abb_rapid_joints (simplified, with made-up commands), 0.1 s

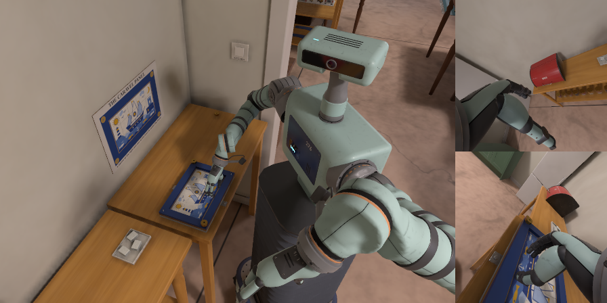R joints -5 53 -30 132 48 -65 31, 296 -209 66, 0 -1 -100, 80 59 0, 38, tips 12 14 104, 18 64 105, 3 65 105. L joints -12 114 53 95 140 -105 55, 377 413 575, 0 0 -100, -100 0 0, 81, tips 13 10 103, 18 -89 104, 3 -90 105. Torso joints 332. Base. Camera 511 601 1092, -23 -68 -70, -95 31 0
T_ROB_R: MoveAbsJ [-4.5,53.5,-29.7,131.8,48.4,-64.9,31.5], v10, fine, tool0;
T_ROB_R: g_MoveTo 38.3;
T_ROB_R: Set_thumb [12.1,13.6,104.2];
T_ROB_R: Set_index [17.8,64.1,105.4];
T_ROB_R: Set_middle [3.4,64.8,105.2];
T_ROB_L: MoveAbsJ [-12.5,114.3,53.5,95.2,140.4,-105.2,54.8], v10, fine, tool0;
T_ROB_L: g_MoveTo 80.6;
T_ROB_L: Set_thumb [12.7,10.4,103.3];
T_ROB_L: Set_index [17.8,-89.1,104.2];
T_ROB_L: Set_middle [3.4,-89.6,105.2];
Set_torso [332.4];
Set_base [0.0,0.0,0.0];

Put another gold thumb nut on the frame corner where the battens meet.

T_ROB_R: MoveAbsJ [-8.0,72.6,-30.6,129.7,63.9,-41.6,4.5], v800, fine, tool0;
T_ROB_R: g_MoveTo 38.8;
T_ROB_R: Set_thumb [12.2,13.3,104.5];
T_ROB_R: Set_index [17.8,64.1,105.5];
T_ROB_R: Set_middle [3.4,64.0,105.1];
Set_base [0.1,0.1,0.0];
